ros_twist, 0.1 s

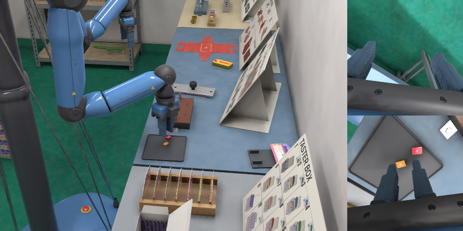R 360 -218 60, 0 1 -100, 92 38 0, 26. L 445 457 135, 0 0 -100, 0 100 0, 94. Base. Camera -133 -1442 965, 33 78 -54, 92 -40 -1

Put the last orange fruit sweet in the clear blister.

right_twist: {linear: {x: -0.022, y: -0.032, z: -0.046}, angular: {x: 0.04, y: 0.00, z: 0.28}}
right_gripper: {position: 0.028}
left_twist: {linear: {x: 0.000, y: 0.000, z: 0.000}, angular: {x: 0.00, y: 0.00, z: 0.00}}
left_gripper: {position: 0.094}
cmd_vel: {linear: {x: 0.000, y: 0.000}, angular: {z: 0.00}}
